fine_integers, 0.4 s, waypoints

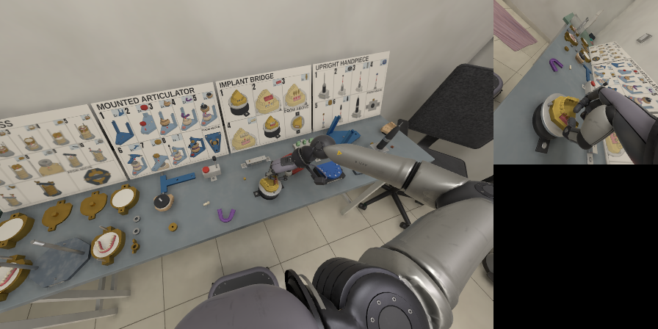R 412 -200 76, 3 8 -100, 28 96 9, 4, tips 14 27 90, 15 52 92, 5 36 62, -8 34 55. Base. Head -14 54. Camera 121 -20 617, 57 -14 -81, -24 -97 0
41237,-19970,7650,4357,30933,1376,419,1421,2722,9016,1482,5190,9180,513,3612,6197,-842,3380,5506,0,0,0,-2417,9415

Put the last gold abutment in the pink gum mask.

47565,-17274,10709,4348,30947,1367,415,1430,2644,9028,1482,5131,9168,509,3619,6216,-843,3364,5446,1,0,0,-2408,9410
